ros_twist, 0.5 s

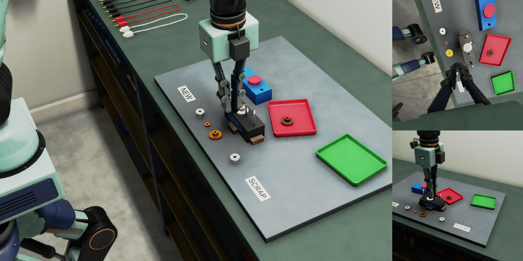R 469 -129 134, 1 0 -100, 100 -5 0, 11. Base. Camera 78 -808 761, 31 68 -67, 88 -47 -7

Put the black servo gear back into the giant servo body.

twist: {linear: {x: 0.085, y: 0.032, z: -0.022}, angular: {x: 0.00, y: 0.00, z: 0.00}}
gripper: {position: 0.008}
cmd_vel: {linear: {x: 0.000, y: 0.000}, angular: {z: 0.000}}
